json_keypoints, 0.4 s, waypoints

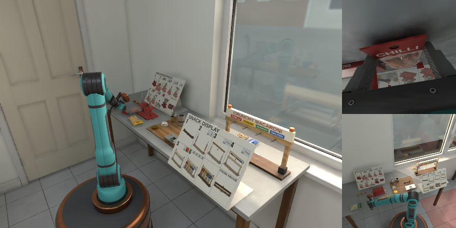R 272 542 20, 65 28 -71, -39 92 0, 73. Base. Camera 98 -1203 779, 27 87 -42, 95 -31 -2
{"arm": {"points": [194.2, 508.4, 104.6, 290.5, 499.1, 19.6, 253.8, 584.7, 19.7]}, "base": [0.0, 0.0, 0.000]}

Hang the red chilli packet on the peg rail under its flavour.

{"arm": {"points": [194.5, 508.8, 129.2, 289.2, 502.7, 44.0, 255.3, 581.7, 44.1]}, "base": [0.0, 0.1, 0.000]}
